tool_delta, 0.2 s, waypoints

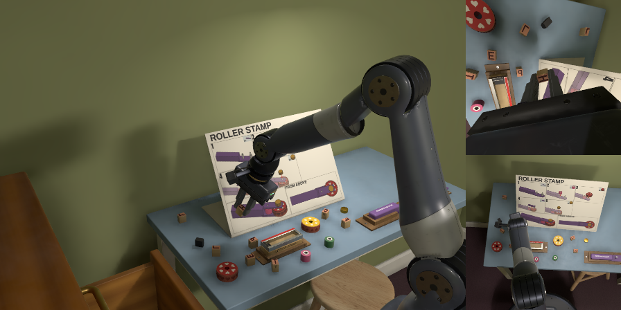R 23 629 1023, -29 92 26, -71 -39 58, 21. Base. Camera 743, 0 42 91, 100 0 0

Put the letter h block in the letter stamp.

R472460484518498513479 B500500500
